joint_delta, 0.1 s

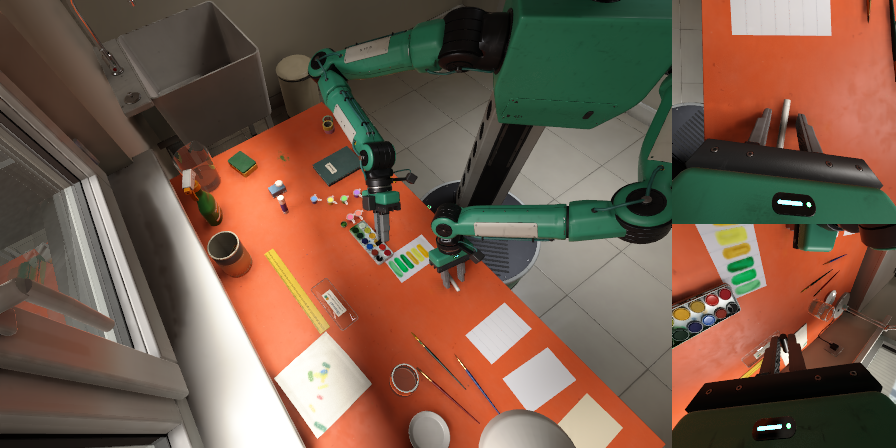R joints -33 64 13 135 40 -48 90, 454 -381 157, 69 18 -70, 48 60 64, 12. L joints 74 -17 -115 75 -120 86 137, 486 -171 16, 37 26 -89, 58 -82 0, 37. Torso joints 645. Camera 904 -344 970, -49 -18 -85, -20 98 -8

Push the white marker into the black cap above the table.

R500500500500500500500488 L500500500499501500499463
